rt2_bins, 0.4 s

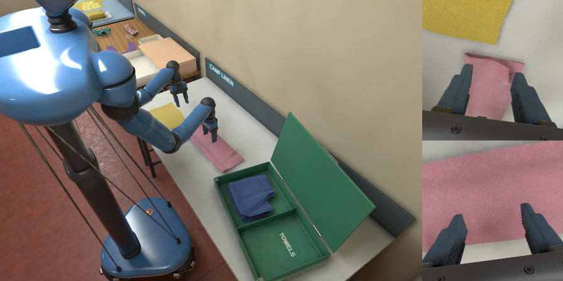R 521 -4 71, 1 0 -100, -4 100 0, 70. L 508 276 140, 0 -25 -97, 100 2 0, 50. Base. Camera -39 -937 1111, 37 61 -70, 83 -55 -4

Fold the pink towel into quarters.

0 128 129 121 128 128 128 64 128 128 128 128 128 128 118 128 128 128
